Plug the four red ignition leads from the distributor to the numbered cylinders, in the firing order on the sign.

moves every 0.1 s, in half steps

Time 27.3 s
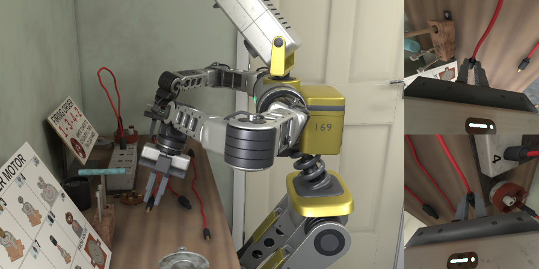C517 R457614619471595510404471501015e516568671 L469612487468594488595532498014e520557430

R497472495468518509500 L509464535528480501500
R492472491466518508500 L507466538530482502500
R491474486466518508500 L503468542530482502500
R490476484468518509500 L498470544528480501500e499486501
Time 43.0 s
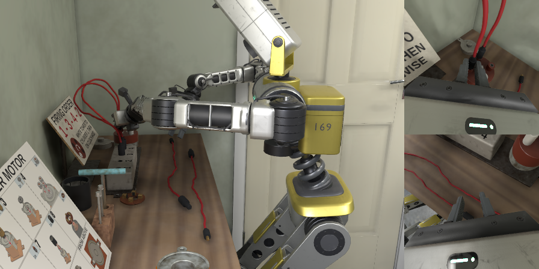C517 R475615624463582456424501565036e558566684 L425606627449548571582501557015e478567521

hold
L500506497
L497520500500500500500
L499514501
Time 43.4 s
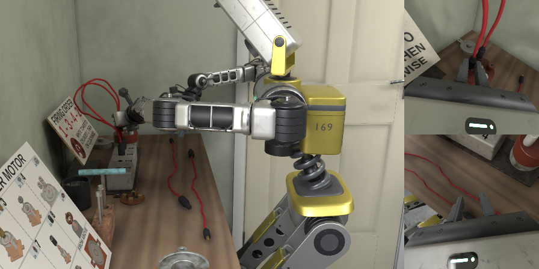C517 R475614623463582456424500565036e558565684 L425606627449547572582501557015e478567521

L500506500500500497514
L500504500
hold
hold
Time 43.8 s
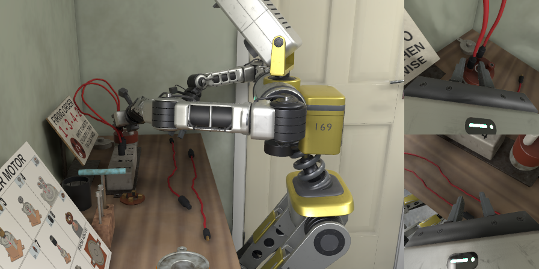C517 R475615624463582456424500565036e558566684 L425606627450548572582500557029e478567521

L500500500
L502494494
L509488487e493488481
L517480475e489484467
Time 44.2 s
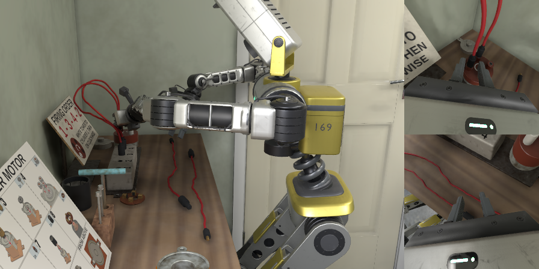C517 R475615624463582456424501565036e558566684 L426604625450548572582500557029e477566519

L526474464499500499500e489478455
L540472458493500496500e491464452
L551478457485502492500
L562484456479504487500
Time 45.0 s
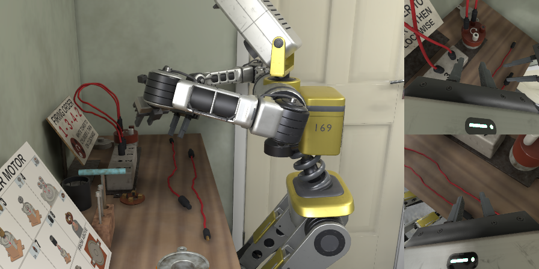C517 R475615625465584458422499562036e557566684 L449598605461573556584503554035e477548503

R496504529521482494500 L568500426468504479500
R495506536524478494500 L563502422466504481500
R493508542527476494494 L562504418466506481500e511468470
R492508549528476493500 L557508414466506481500e511472467
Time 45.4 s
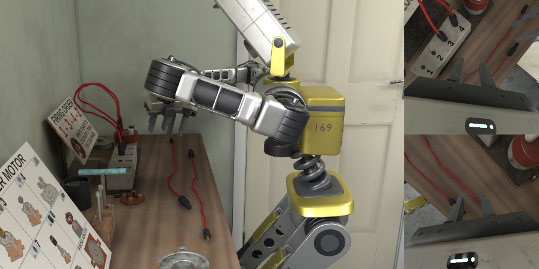C517 R474616632475592468413493548036e551568684 L463598588473589538586504551035e479541496

R492510552528476493500 L554512412466504481500
R492510554527476494500 L551516412468504479500
R494510556527476494500 L548520409468504479500
R492512557528478493500 L544524411466504481500
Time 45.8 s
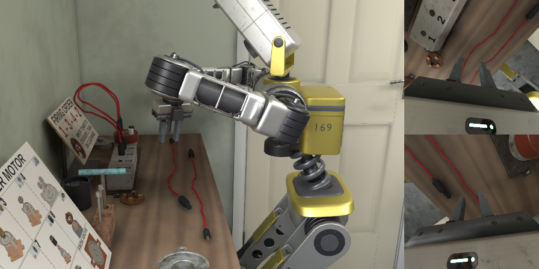C517 R472618646485598486404490527030e546569683 L475602566488598513588504547035e480538488

R492512557528478493500 L540528413466504481500
R492512557527476494500 L536532414466504481500
R492512557527476494500 L533536417469504481500
R492514552528476493500 L529540425469504481500
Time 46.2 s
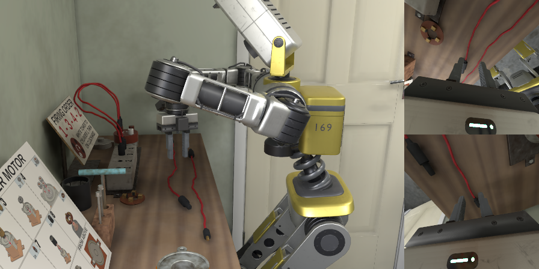C517 R470621658492600504401491508030e543570682 L482609548502599489590503543035e481539483

R492514549528476493500 L524546428466504481500e494514498
R491514546527476494500 L520552432466504481500e492516509
R493514542527478494500 L516552439468504482500
R495514533524480494500 L513550452474504485500
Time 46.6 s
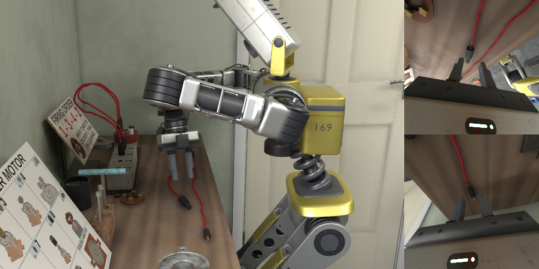C517 R469624667494598521401496491030e539571682 L486618535513594468591501540035e479544484

R497514524520484496500 L508544464478502489500
R498510514513490498500 L503530479485502492500
R498506506506494500500 L501516490493500496500
L500508497
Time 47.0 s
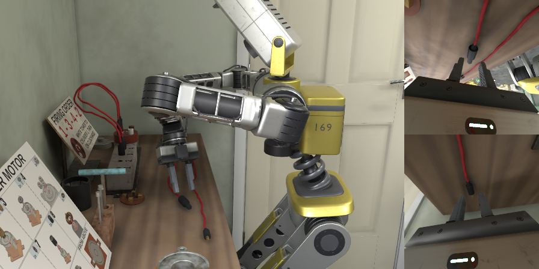C517 R468626670494595530402500482030e538572681 L487625529519588457592500539035e477548487

R501502501
hold
hold
hold
R501506499 L500506500
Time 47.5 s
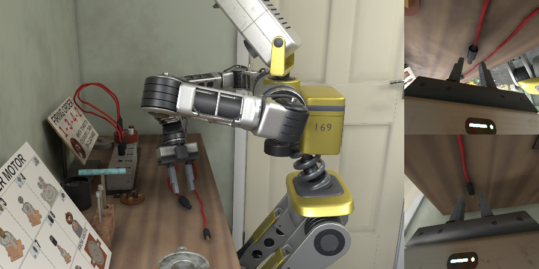C517 R469626670494595530402499481030e539572681 L487626529519588457592500539035e477548487

R501514499501502499500 L500514500
R500524500 L499524499500498500500
R500530500 L497530500
R501528499 L499530499500498500500
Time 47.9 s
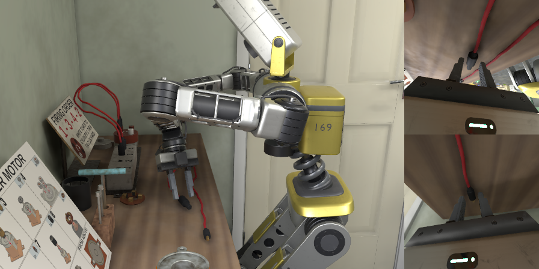C517 R469632670495595531402500482030e538573681 L487631529519588457591500540035e476551488

R501524499 L500524500
R500516500500502500500 L500516500
R500508500 L500508500
L500504500
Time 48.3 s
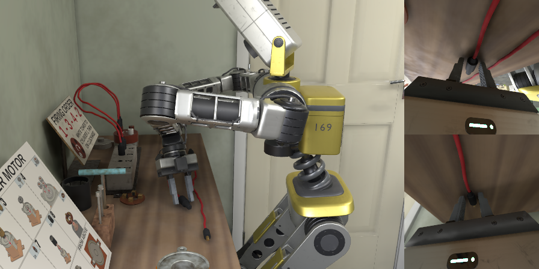C517 R469634670495595531401500483030e538574681 L487634529519588457591500541035e476554488

hold
hold
R500500500500500500470 L500500500500500500465
hold
hold
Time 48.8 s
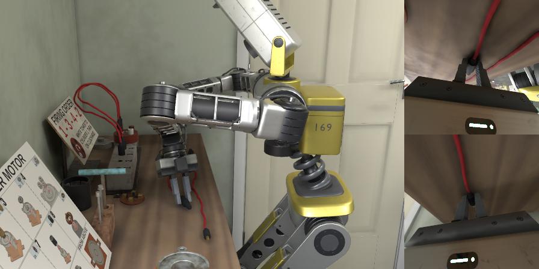C517 R469635670495595531401500483015e538574681 L487635529519588457591500541019e476554488

hold
L500498500
R500494500 L500492500
R500484500497500500500 L499484501501498501500
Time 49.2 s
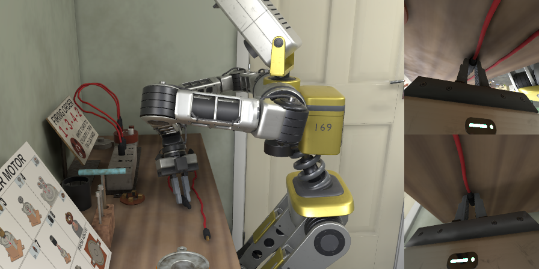C517 R469634670495595531401500483015e538574681 L487634529519588457591500541015e476553488

R499470501493502502500 L497472503505496507500
R496458502489506504500 L495464503506492511500
R495452503481510507500 L492460506510488516500
R492452503474512509500 L489458509513484522500
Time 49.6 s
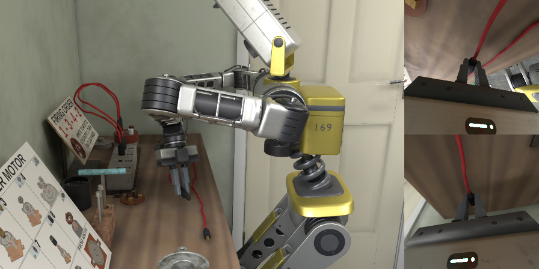C517 R468626670493597522401496487015e540571682 L486627530514592463589505546015e478548484

R489452504472514510500 L487460512514482526500
R487452499472516510500 L481462515516482527500
R484454497471516509500 L477464517516482527500
R486458495471514509500 L477466517516482527500
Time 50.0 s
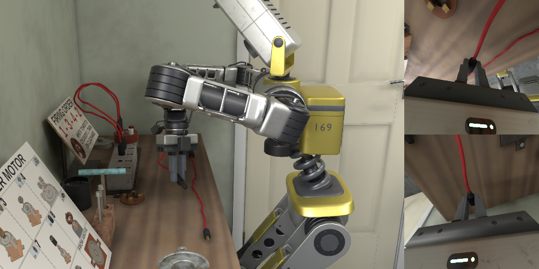C517 R465615670487599502401487501015e543569682 L482618533499597475579516559015e481541479

R484462494469514510500 L474470520516482527500e516468490
R481464491469514510500 L472470523516482527500e514470496
R479466487471516509500 L470472524516482527500
R479466484471516509500 L469474526516482527500
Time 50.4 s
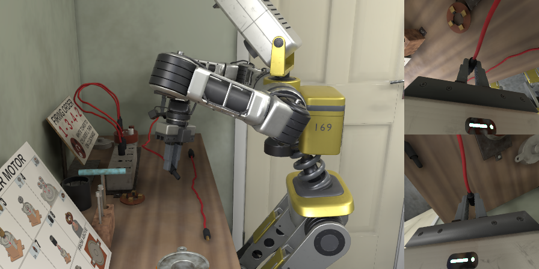C517 R462608669480597484402482513015e544568683 L477612537484597484568523570015e484535478

R481470483471514512500 L468476527516482527500
R479472481471514512500 L465476530516482527500
R479474479471516509500 L464478535516482527500
R477476474471516509500 L463480536516482527500
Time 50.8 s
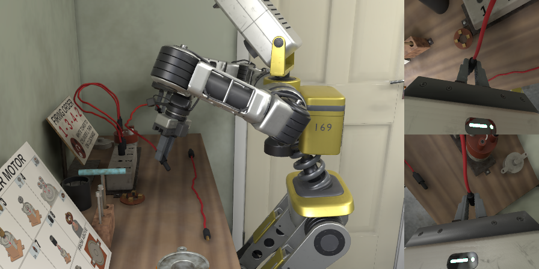C517 R457601664469588464407479531015e545568683 L468606545464593493550526583015e485532481

R476480473469514510500 L461482538515482529500
R477482472469514510500 L459484541515482529500
R475484468471516509500 L459486544516482527500
R476484463472514510500 L457488545516482527500
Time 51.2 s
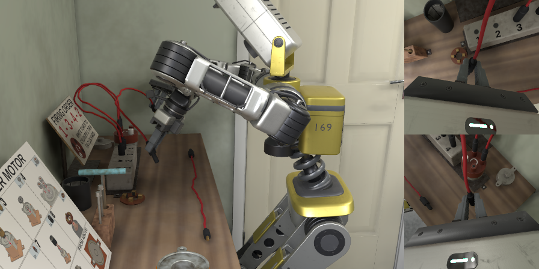C517 R451597658458575450413481546015e546568683 L460603554446584497532524592015e484530489

R476486460471514512500 L456490547516482527500
R475488459469516510500 L455492551517482529500e495502557
R472492456471514509500 L454494555517482529500
R473496455471514509500 L454494552516484527500
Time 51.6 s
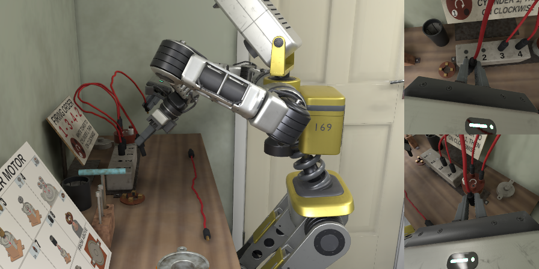C517 R447594650447562441419486557015e547569683 L451601564431573498517518597015e482532501

R472498459472514510500 L456498544514484526500
R471500466475512510500 L458500532513484525500
R469504472476512509500e490504499 L461504517513486522500
R468508479478510507500 L463506502513488519500
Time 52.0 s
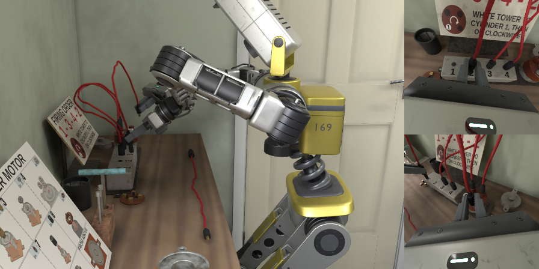C517 R440594642438545436426493567015e546571683 L441601572419559496502509600015e481536511

R468506485481510507500 L467508498510490516500
R472508489485508505500 L470508498508490515500
R480506490489506504500 L480508498505492512500
R487504494493504502500 L489504498503494508500
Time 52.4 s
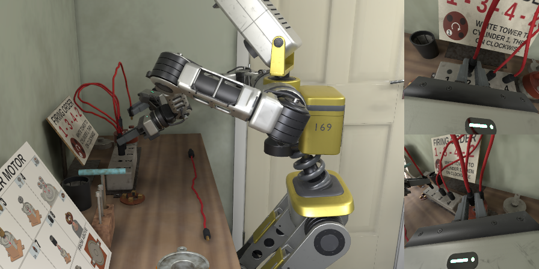C517 R434596639432533435431499572015e543574682 L434603572413549493493502600015e480540514

R494502498496502502500 L494502498
hold
hold
hold
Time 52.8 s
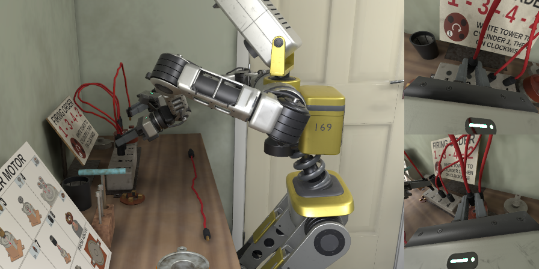C517 R432596638430531435432501573015e542574682 L433603572412547492491500600018e480540514

hold
hold
R500502500 L500504503
R501506499 L500506503
R503512497 L500512506501500501500
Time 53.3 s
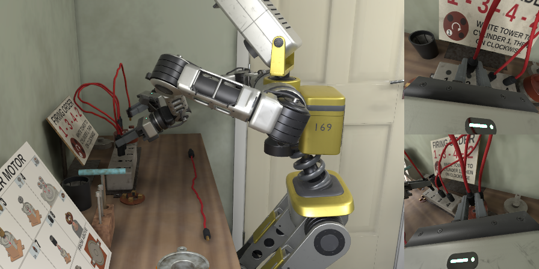C517 R432597638430531435432500573015e542574682 L433604572412547492491501600020e480541515

R503514497501500501500 L499514507
R504516498 L499516507e501506511
R504518498 L499518504e501506511
R501518499 L499520501
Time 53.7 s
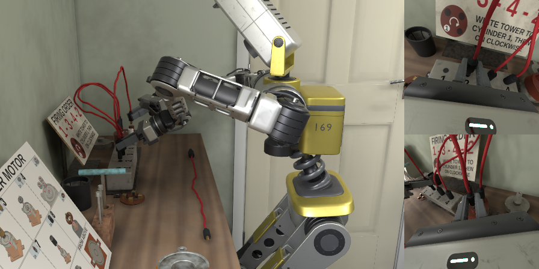C517 R433600638430531436432500573015e543575682 L433607574412546492491500600021e480543517

R499520499 L500522500
R497522500 L499526499501500499500
R496528499501502499500 L497530500
R496534499503500497500 L497536500500500497500
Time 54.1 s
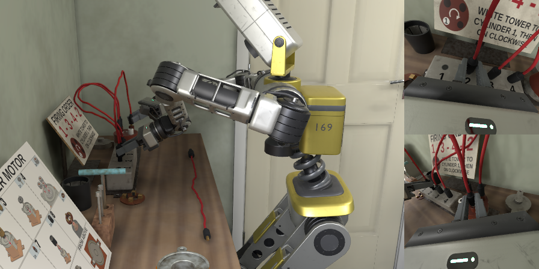C517 R433604638430531436433499574015e542576682 L433612573412546492491499600021e479546518

R494538498504500496500 L496542499
R493546496 L494546500500502494500
R491554498504500493500 L493554499
R490552496 L493546499499500492500
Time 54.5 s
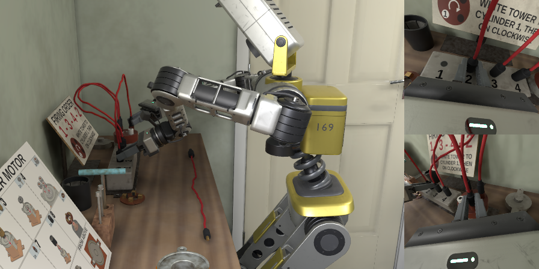C517 R433605638429530436433499574015e542577681 L433616573411545493491499600021e479550519

R488556495 L490552499
hold
R488554495 L490550499
R491546495 L493542499501502487500
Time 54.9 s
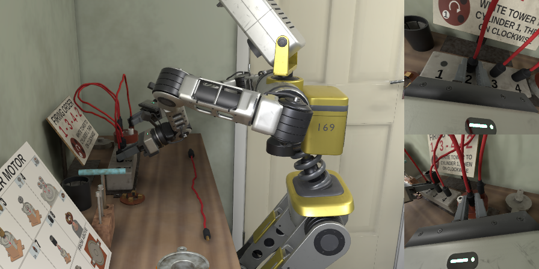C517 R433605638429529436433498574015e541578681 L433616573411544492491499600021e479550520

R493534496504500493500 L494532500501502490500
R496520496 L497518500
R499508499502500494500 L500506500499502492500e503486497
R499500499500500497500 L501500501500502494500
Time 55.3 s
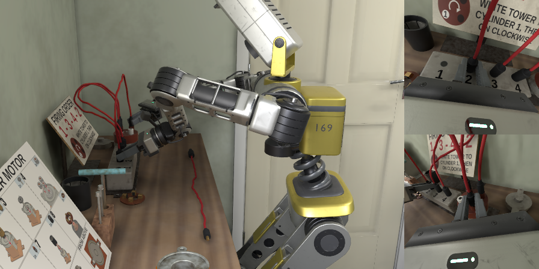C517 R433605638429530436433499574015e542577682 L433616573411545492491499600021e479549519

R500496500 L501494501
R500494500 L501494501500500497500
hold
hold
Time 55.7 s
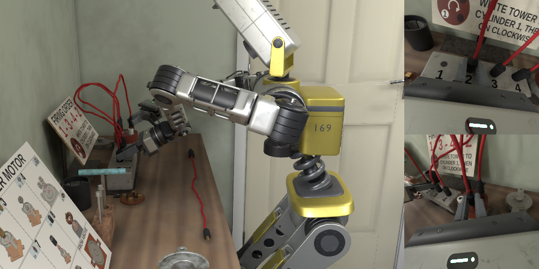C517 R433605638430531436433500574015e543577682 L433616573412546492491500600021e479548519

R499510499501500499500 L500510500500500497500
R499520499 L499522499501500496500
R499514499 L499516499
R500506500501498499515 L500506500500500497515
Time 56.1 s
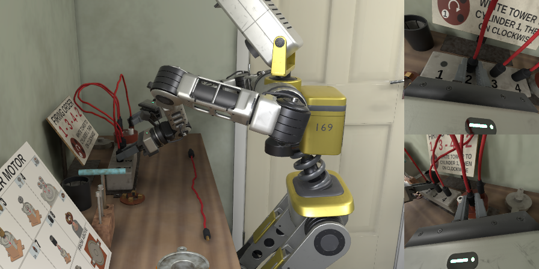C517 R433605638429531436433499574015e542577681 L433616573411546493491499600021e479549519

R500504500 L500504500
R500498500500500500500 L500500500
hold
R503502500 L503500500
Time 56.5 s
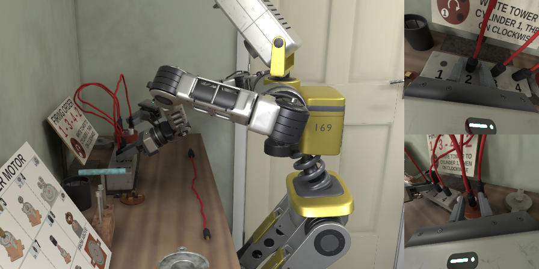C517 R433605638430531436432499574030e542577682 L433616574412547492491500600036e479549519

R506500505 L508496499
R513492512 L516490500
R525486523 L530480502
R536482529501500499500 L541474505499502499500
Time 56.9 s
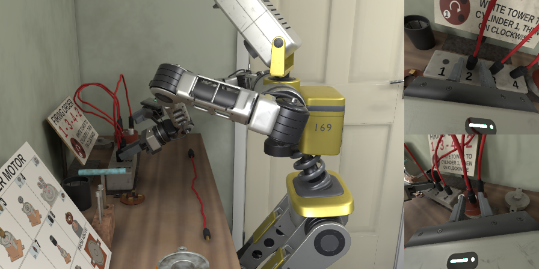C517 R436604640430531436432500574030e546575682 L437614574412547493491500600036e480547519

R544482526508498497500 L547474504495504493500
R548484518515494495500 L547478501492508488500
R552488508522490493500 L545482500487512481500
R554492500528488490505 L544488496484516475494e506468478
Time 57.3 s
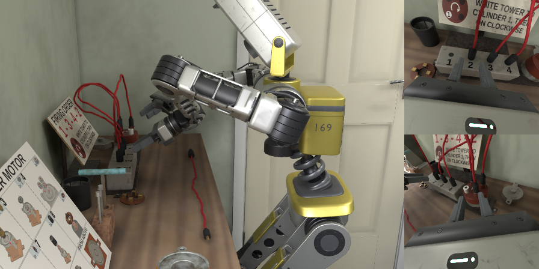C517 R447600644434541437430494571030e554568684 L447608574416554495498506600036e481541517

R553494494530488487500 L542490492484518473500
R551496494533488487500 L542492486484518473500
R549498493533488487500 L541492480483518474500
R548498491532488488500 L541492478481516473500
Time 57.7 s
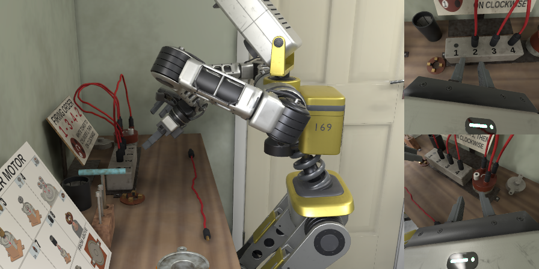C517 R458599643444561444423485562035e560564684 L456606571428569498514518597030e482535510

R546498490532488488500 L541494472483516471500
R543500490532488488500 L542496465484518473500
R541502490532488488500 L541498456484518473500
R539504489533488487500 L541500451483518471500
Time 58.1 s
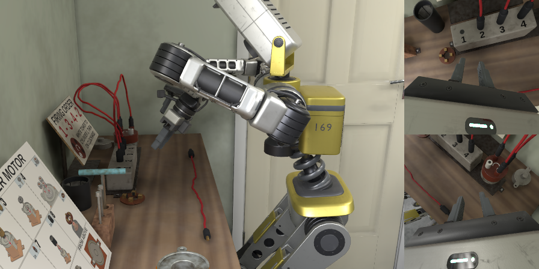C517 R468599641455578457416479550035e562562684 L465605563443582496531526591030e482533500

R538506488532488485500 L541502445481518473500
R536508486530488487500 L542504441481516473500
R533510487532488488500 L541504435483516471500e509496444
R532510485532488488500 L541506429484518473500
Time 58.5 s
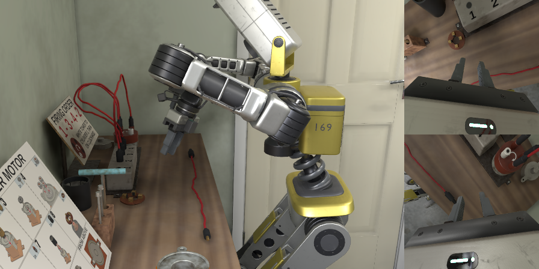C517 R475600638465589472411477539035e558564684 L473606552459591492547529584030e483532488

R530514487532488488500 L541510424483518474500
R528516487533488487500 L542512419481518473500
R525518487533488487500 L542514417481516473500
R525520487530488487500e444518491 L540516415483516471500
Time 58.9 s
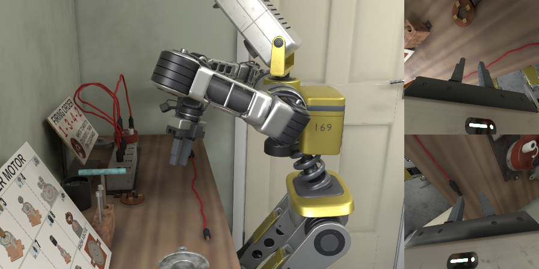C517 R482604635476597495405478523035e548569683 L483608533478596483565527571030e486534474

R522524487530488487500e447516491 L539520414483518471500
R519526487532488488500 L537522413481518473500
R518530489533488487500 L537524413481518473500
R516532488533488487500e435520477 L536524414481518473500
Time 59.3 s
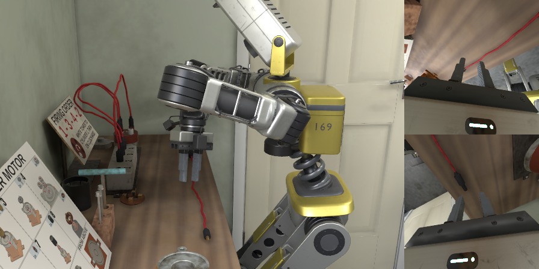C517 R486609633485598517402484509035e535574680 L492613514495596472579521558030e490540460

R513534488532488488500e439512475 L534526416481518473500
R511536491532490488500e442502475 L532530419481516473500
R509540490532490488500e440486474 L529532425483516471500
R506542490532488488500e437474468 L526532432483518474500
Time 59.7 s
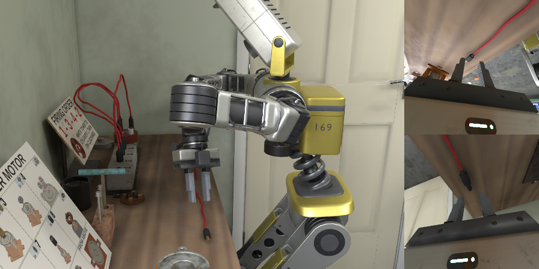C517 R489617630492592539400492498035e522574675 L499619496511591459589510544030e495546450

R505538494528490490500e444474467 L522532442486516477500
R503534497522492490500e456486472 L517528456487512481500
R503524497514494493500e472490483 L510518474491508489500
R501514499e487490491 L503510487496504496500
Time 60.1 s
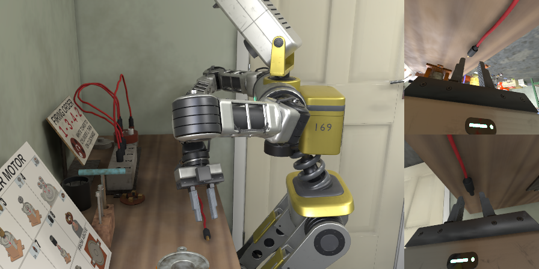C517 R489624629495585553400499491035e512570668 L502625486518585450593501535030e496551448

R503506500501500499500e494492495
Re497494497 L500502500
hold
hold
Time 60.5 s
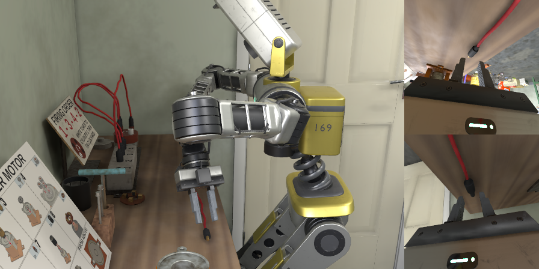C517 R489625629495584554400500491035e511568668 L502626486518584449594501534030e496551447

hold
R500508500e499494499 L500506500501502499500
R500516500e496492496 L500514500
R500524500e494492495 L500524500499504499500
